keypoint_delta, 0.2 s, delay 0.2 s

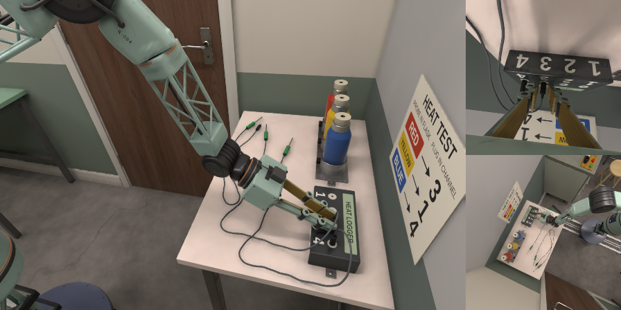R 214 640 468, 83 48 -29, 33 -1 94, 26. Camera 731, -5 64 77, 100 7 0

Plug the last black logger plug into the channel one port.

R494494507498504499498504499
